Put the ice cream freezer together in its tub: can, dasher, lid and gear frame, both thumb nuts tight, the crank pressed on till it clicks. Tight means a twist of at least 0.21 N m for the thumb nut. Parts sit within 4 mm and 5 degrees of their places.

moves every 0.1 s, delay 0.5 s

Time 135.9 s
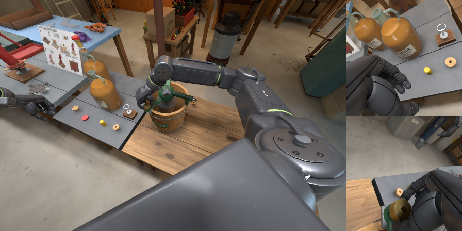C556 R468607336500600499402500480015t510519605i515555605m505538558r491535552l482534547e564570333 L376595317503597477500477403022t513479605i518444606m504443606r489443603l477441592e375538230

Rt487503500i512497500
Rt486506500i513494500
Rt491507500i508493500
Rt500510500i501491499
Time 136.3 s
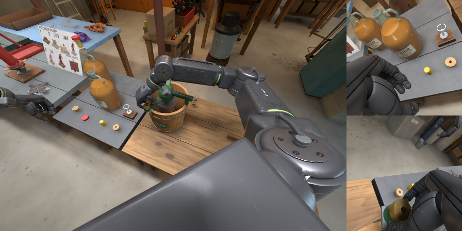C556 R468606336500600499402500480021t512515605i512559605m505538558r491535552l482534547e564570334 L376595317503597477500477403022t513479605i518444606m504443606r489443603l477441592e375538230

Rt507513499i495488497
Rt510514499i493486496
Rt511508499i493489496
Rt511508499
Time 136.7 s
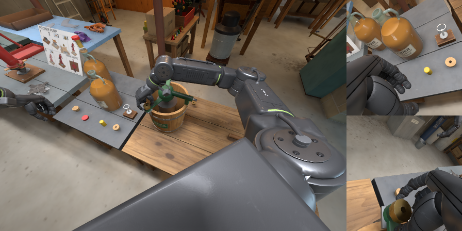C556 R468606336500600499402500480017t498517605i526556606m505538558r491535552l482534547e564570333 L376595317503597477500477403022t513479605i518444606m504443606r489443603l477441592e375538230

R501499499t511508499i493489496
Rt511509498i493489496
Rt511510498i493489496
Rt511511497i493489495
